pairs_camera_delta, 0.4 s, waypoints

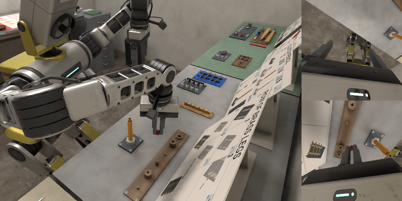R 24 95 654, -2 81 59, -100 -4 2, 10. L -43 -171 815, -2 81 59, -28 56 -78, 110. Base. Camera 562, 2 -81 -59

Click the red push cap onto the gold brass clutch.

R: position x=-39 y=-41 z=-14 rotation rx=+0.4 ry=-20.7 rz=-14.7 grip=-10 | L: position x=+0 y=+0 z=+0 | base forward=+0 left=+0 turn_left=+0.0
